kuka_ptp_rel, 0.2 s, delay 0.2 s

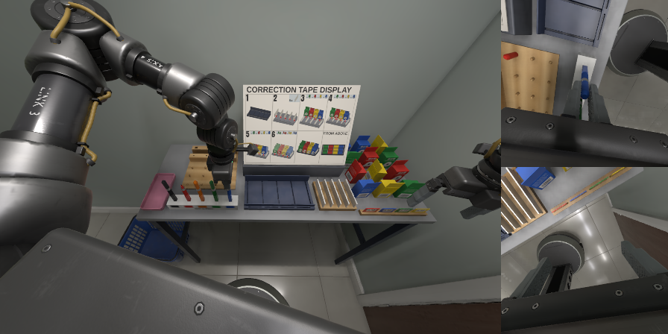R joints -39 135 32 120 -59 21 153, 445 -385 210, 0 0 -100, 0 -100 0, 110. L joints 113 26 -113 130 -67 8 117, 410 180 148, 0 0 -100, -96 -26 0, 13. Torso joints 754. Camera 125 21 597, 63 18 -76, 27 -96 0

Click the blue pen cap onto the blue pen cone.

L: PTP_REL {A1 -0.10, A2 0.00, A3 -0.04, A4 -0.11, A5 -0.01, A6 -0.10, A7 0.12}
L: GRIP(24.6)
